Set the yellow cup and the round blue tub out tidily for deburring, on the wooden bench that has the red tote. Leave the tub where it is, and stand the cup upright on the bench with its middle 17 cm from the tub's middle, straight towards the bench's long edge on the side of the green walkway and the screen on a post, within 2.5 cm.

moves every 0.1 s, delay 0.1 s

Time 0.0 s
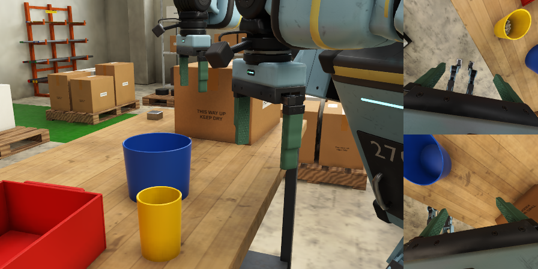C515 R493536491501600500459500591110e548498542 L522545379501600500460500592110e563500315

hold
R499501494499498501500 L503500494
R498503484497496503500 L507500485
R497505469496494504500 L512500473
R496506456495492505500 L516500464
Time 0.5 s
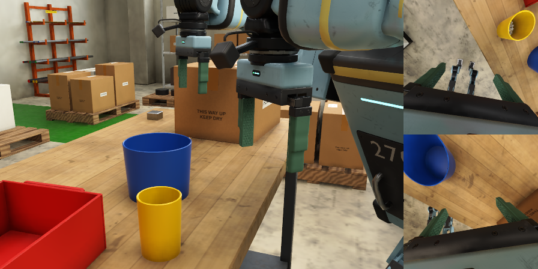C515 R492538484497600496455502589110e546497540 L524545373500600500460500592110e567501309

R495507448494491506500 L516500464
R494508444493491506500 L512500472
R494508444493491506500 L507500485
R494507444493490507500
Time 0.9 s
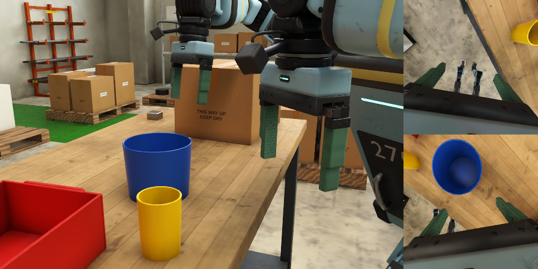C515 R490541461489599487443504582110e540486531 L530545361500600500460500592110e574503299

R494507443492490507500 L500500499
R494507443492489507500 L500500500
R494507443491489508500
R494507442491489508500
